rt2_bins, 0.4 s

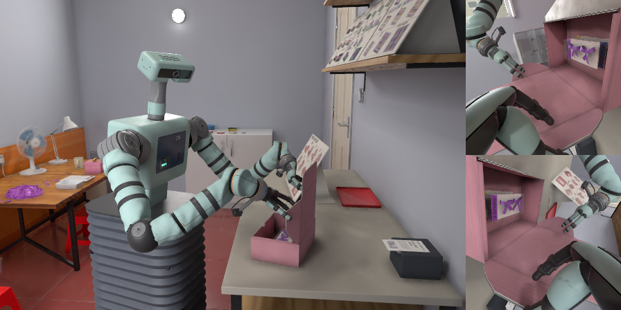R 588 -111 181, 82 6 -57, -7 100 0, 49, tips 13 -3 104, 18 47 106, 3 70 105. L 582 139 181, 82 -2 -58, 3 100 0, 48, tips 13 1 104, 18 -48 106, 3 -72 105. Base. Camera 847 -1133 573, -39 90 -20, 92 40 -2

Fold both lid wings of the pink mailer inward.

0 123 140 128 129 128 102 204 129 147 127 127 118 123 128 121 127 125 116 128 129 127 154 205 129 110 127 127 138 123 128 135 127 128 128 128
